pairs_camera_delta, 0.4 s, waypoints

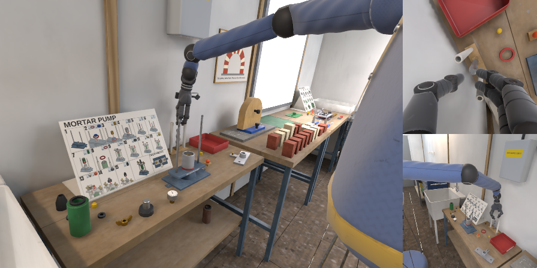R -120 -77 1242, -23 87 43, 31 48 -82, 24, tips 0 -24 176, 15 22 178, -15 22 178. Base. Camera 528, 9 -94 -33

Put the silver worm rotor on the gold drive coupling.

position x=-7 y=+49 z=+19 rotation rx=+0.7 ry=-0.3 rz=+1.0 grip=+1 thumb thumb_x=+0 thumb_y=+0 thumb_z=+0 index index_x=+0 index_y=+1 index_z=+0 middle middle_x=+0 middle_y=+0 middle_z=+0 | base forward=+0 left=+0 turn_left=+0.0
